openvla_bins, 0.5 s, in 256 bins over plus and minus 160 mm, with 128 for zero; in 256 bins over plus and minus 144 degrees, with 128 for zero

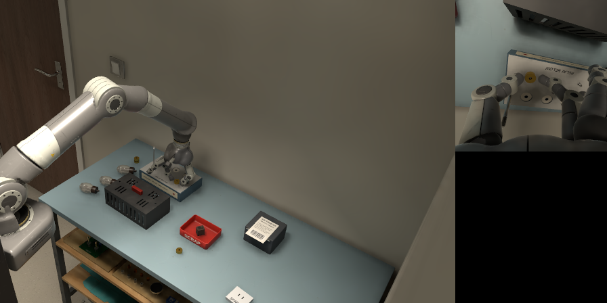R -207 111 1871, -15 79 60, -88 -38 27, 28, tips 0 -27 175, 30 112 167, 0 25 178, -30 114 166. Base. Camera 1272, 9 -81 -58

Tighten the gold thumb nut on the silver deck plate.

128 128 128 128 128 128 34 128 132 128 128 138 120 128 124 128 128 136 120 128 128 128
